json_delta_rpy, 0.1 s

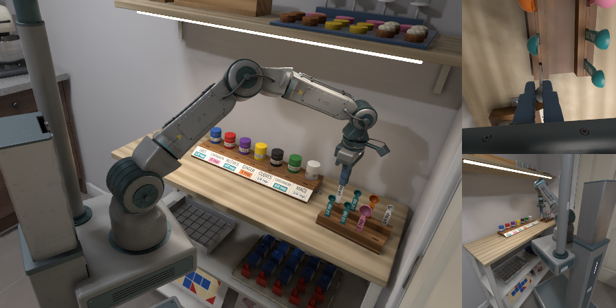R 663 -176 964, 1 -1 -100, -95 -31 0, 8. Base. Camera -134 -684 1544, 50 71 -50, 84 -55 6

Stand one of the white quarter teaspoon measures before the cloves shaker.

{"arm": {"position": {"x": -4.1, "y": 15.0, "z": 3.1}, "grip": 0.00}}
